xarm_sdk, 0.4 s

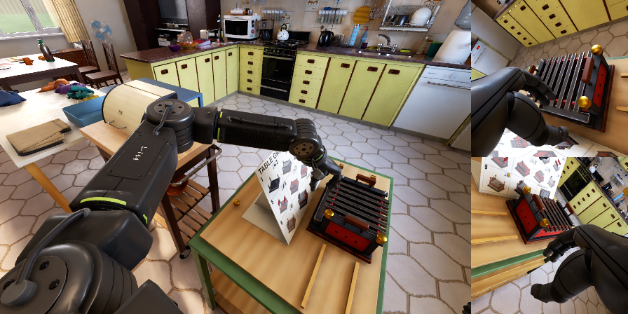R 432 -259 214, 9 7 -99, 81 57 11, 40, tips 12 13 104, 20 66 105, 6 66 105, -9 34 55, -18 32 50. L 581 71 241, 1 0 -100, -75 66 -1, 40, tips 13 -13 104, 19 -65 105, 5 -66 105, -9 -34 55, -18 -33 50. Base. Head 36 38. Camera 124 49 654, 63 46 -62, 59 -81 0
right.set_servo_cartesian([431.7, -259.3, 213.9, 173.7, -0.3, 125.0])
right.set_gripper_position(427)
right.move_thumb(12.3, 12.8, 104.3)
right.move_index(19.8, 65.9, 105.5)
right.move_middle(5.7, 65.9, 105.0)
right.move_ring(-8.6, 34.2, 55.2)
right.move_little(-18.1, 32.5, 50.1)
left.set_servo_cartesian([580.6, 71.2, 241.0, -179.5, 0.4, -131.4])
left.set_gripper_position(425)
left.move_thumb(12.7, -12.6, 104.1)
left.move_index(19.4, -65.4, 105.4)
left.move_middle(5.3, -65.5, 105.2)
left.move_ring(-8.7, -33.8, 55.0)
left.move_little(-18.3, -33.4, 49.6)
base.move(0.0, 0.0, 0.0)
head.move(36.1, 38.2)

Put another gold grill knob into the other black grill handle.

right.set_servo_cartesian([431.6, -258.8, 214.2, 173.8, -0.2, 125.0])
right.set_gripper_position(429)
right.move_thumb(12.4, 12.8, 104.3)
right.move_middle(6.0, 66.6, 105.0)
right.move_ring(-8.7, 34.4, 54.6)
right.move_little(-17.9, 32.4, 50.3)
left.set_servo_cartesian([543.7, 168.0, 283.2, -178.9, 0.1, -136.5])
left.set_gripper_position(426)
left.move_thumb(12.6, -12.7, 104.1)
left.move_middle(5.8, -65.8, 104.6)
left.move_ring(-8.7, -33.8, 55.1)
left.move_little(-17.6, -33.4, 49.3)
base.move(-0.1, -0.1, 0.0)
head.move(35.9, 38.3)
